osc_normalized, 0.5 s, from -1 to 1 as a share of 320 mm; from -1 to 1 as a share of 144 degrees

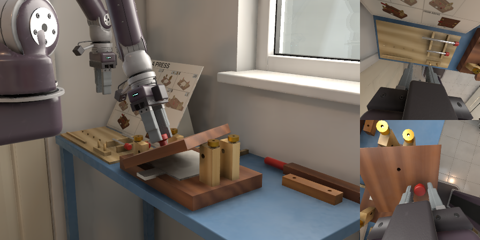R 393 -97 142, 9 -40 -91, -89 -44 10, 39. L 454 329 192, -1 0 -100, -1 -100 0, 36. Base. Camera -123 -876 409, 58 78 -24, 80 -59 -1

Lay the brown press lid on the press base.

[0.004, -0.012, -0.025, 0.002, -0.003, 0.000, 0.23, 0.000, 0.000, 0.000, 0.000, 0.000, 0.000, 0.24, 0.000, 0.000, 0.000]
